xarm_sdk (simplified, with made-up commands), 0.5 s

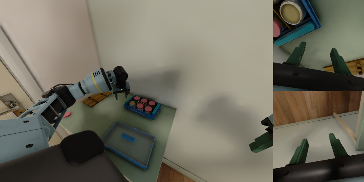R 496 -128 542, 14 4 -99, -24 97 0, 50. L 518 502 407, 13 24 -96, -86 51 1, 59. Base. Head 41 32. Camera 181 59 801, 64 56 -53, 66 -75 0
right.set_servo_cartesian([496.3, -127.6, 542.4, 179.9, 8.1, -165.9])
right.set_gripper_position(385)
left.set_servo_cartesian([518.4, 502.0, 406.9, 179.6, 15.8, -120.5])
left.set_gripper_position(458)
base.move(0.0, 0.0, 0.0)
head.move(41.3, 32.1)

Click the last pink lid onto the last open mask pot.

right.set_servo_cartesian([496.1, -127.5, 542.4, 179.9, 8.1, -165.9])
left.set_servo_cartesian([414.8, 571.2, 408.3, 179.2, 13.4, -131.2])
base.move(0.0, -0.1, 0.0)
